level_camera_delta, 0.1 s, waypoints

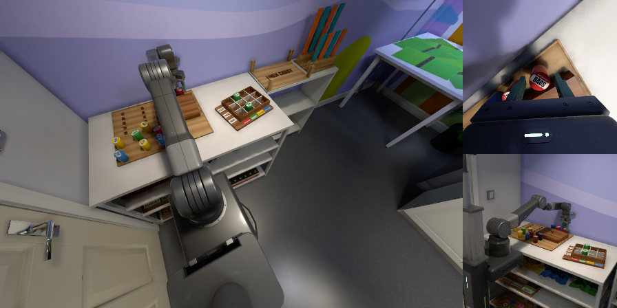R -340 655 884, 1 100 5, 99 0 -12, 58. Base. Camera 720, 0 86 51, 100 0 0

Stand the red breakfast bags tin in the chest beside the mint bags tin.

R500503500 B500500500
